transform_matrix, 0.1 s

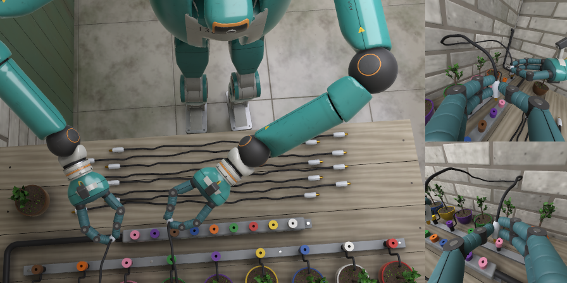R 617 -299 176, 88 36 -29, 40 -92 6, 5, tips 0 -11 144, 12 11 146, -12 11 147. L 594 -157 192, 56 -81 -19, -80 -58 15, 5, tips 0 11 144, 12 -10 146, -12 -11 146. Base. Camera 706 -79 1221, -27 2 -96, 8 100 0
right matrix: 0.247 0.396 0.885 0.617 0.169 -0.916 0.363 -0.299 0.954 0.060 -0.293 0.176; gripper: 0.005; thumb: 0.000 -0.011 0.144; index: 0.012 0.011 0.146; middle: -0.012 0.011 0.147
left matrix: 0.227 -0.799 0.557 0.594 -0.068 -0.584 -0.809 -0.157 0.971 0.146 -0.187 0.192; gripper: 0.005; thumb: 0.000 0.011 0.144; index: 0.012 -0.010 0.146; middle: -0.012 -0.011 0.146
base: 0.000 0.000 0.000

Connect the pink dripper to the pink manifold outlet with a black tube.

right matrix: 0.065 0.244 0.968 0.644 0.154 -0.960 0.232 -0.291 0.986 0.134 -0.100 0.137; gripper: 0.000; thumb: 0.000 0.021 0.123; index: 0.012 -0.015 0.132; middle: -0.012 -0.017 0.131
left matrix: 0.063 -0.706 0.705 0.601 -0.030 -0.708 -0.706 -0.173 0.998 0.023 -0.066 0.166; gripper: 0.000; thumb: 0.000 -0.020 0.124; index: 0.012 0.015 0.132; middle: -0.012 0.016 0.132
